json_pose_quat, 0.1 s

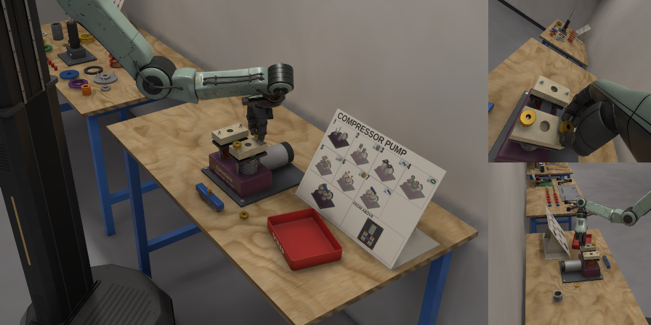R 566 210 198, 0 0 -100, -58 81 0, 18, tips 18 37 148, 30 74 150, 7 74 149, -13 52 67. Base. Camera 1029 -1315 1103, -27 80 -54, 95 31 -1
{"arm": {"position": [0.566, 0.210, 0.198], "rotation": [0.000, 0.304, -0.953, 0.000], "gripper": 0.018, "thumb": [0.018, 0.037, 0.148], "index": [0.030, 0.074, 0.150], "middle": [0.007, 0.074, 0.149], "ring": [-0.013, 0.052, 0.067]}, "base": [0.000, 0.000, 0.000]}

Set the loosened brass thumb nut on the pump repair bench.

{"arm": {"position": [0.566, 0.210, 0.203], "rotation": [0.000, 0.296, -0.955, 0.000], "gripper": 0.003, "thumb": [0.019, 0.049, 0.145], "index": [0.029, 0.067, 0.148], "middle": [0.007, 0.068, 0.147]}}
